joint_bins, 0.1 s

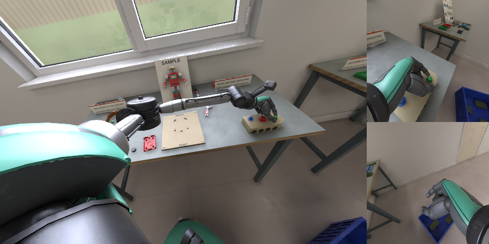R joints 45 99 -35 126 39 -74 145, 526 -469 193, 69 4 -72, 5 -100 0, 16, tips 15 25 124, 15 69 126, 7 43 74, -10 40 66, -21 39 60. L joints 76 38 -74 82 63 -32 66, 678 46 62, 6 -69 -72, -100 -9 0, 15, tips 15 -26 125, 15 -68 125, 7 -44 74, -10 -40 65, -21 -39 59. Torso joints 168. Base. Head 40 34. Camera 164 57 463, 49 53 -69, 63 -76 -14

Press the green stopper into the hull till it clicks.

128 128 128 128 128 128 128 41 128 128 128 128 128 128 128 128 128 128 128 128 128 128 128 129 127 127 127 129 129 128 38 128 127 128 128 128 128 128 128 128 128 128 128 128 128 128 128 128 128 128 128 128
